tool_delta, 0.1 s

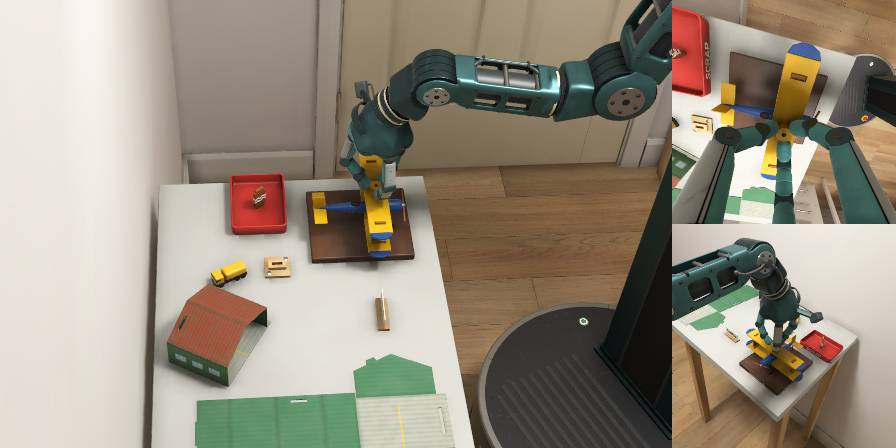R 108 1259 1234, 0 100 0, 98 0 -21, 17, tips 0 -16 152, 15 8 152, -15 8 152. Base. Camera 1362, 3 74 67, 100 -4 0

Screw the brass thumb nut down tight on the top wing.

R500500501499500520483t500510495i488492493m512493493 B500500500
